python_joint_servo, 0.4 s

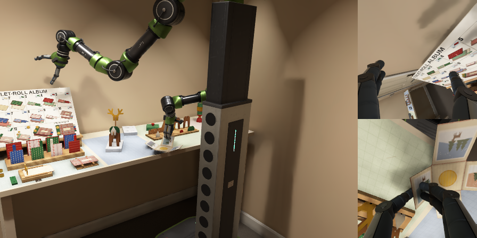R joints -55 -5 84 -36 -96 -57, 315 -7 53, 6 3 -100, -43 90 0, 6, tips 0 -11 146, 12 12 147, -12 13 146. L joints 29 37 86 0 -105 0, 709 565 449, 74 40 -54, -47 -26 -84, 126, tips 0 75 145, 12 -74 147, -12 -74 147. Torso joints 818. Base. Camera -943 1130 641, 69 -67 -27, -69 -73 4
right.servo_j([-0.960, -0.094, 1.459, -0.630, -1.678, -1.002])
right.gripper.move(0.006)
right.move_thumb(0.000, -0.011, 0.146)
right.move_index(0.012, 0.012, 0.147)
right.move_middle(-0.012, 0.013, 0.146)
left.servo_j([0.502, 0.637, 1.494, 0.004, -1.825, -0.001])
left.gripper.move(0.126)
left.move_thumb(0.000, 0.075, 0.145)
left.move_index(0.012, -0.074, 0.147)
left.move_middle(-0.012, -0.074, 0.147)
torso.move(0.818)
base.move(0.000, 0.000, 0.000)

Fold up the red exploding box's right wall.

right.servo_j([-0.975, -0.089, 1.456, -0.634, -1.691, -0.992])
right.gripper.move(0.000)
right.move_thumb(0.000, -0.005, 0.144)
right.move_index(0.012, 0.009, 0.145)
right.move_middle(-0.012, 0.009, 0.146)
